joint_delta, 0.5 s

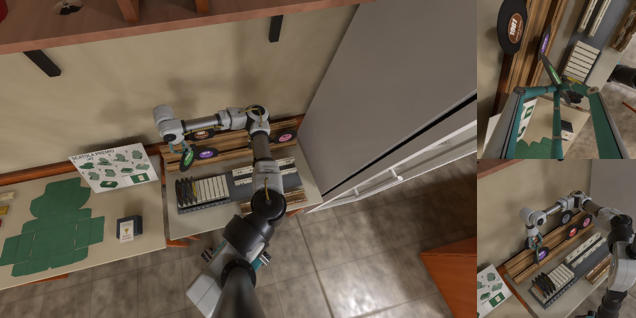R joints 79 50 -74 114 86 -101 -74, 540 -219 377, -1 -2 -100, -73 68 -1, 0, tips 0 -3 199, 6 4 199, -4 3 199. Torso joints 530. Base. Head -49 64. Camera 17 -56 1269, 28 -32 -90, -75 -66 0

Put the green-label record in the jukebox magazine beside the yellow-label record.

R444522471635462532357525t500519492i476485488m522487488 B500500500 E501500
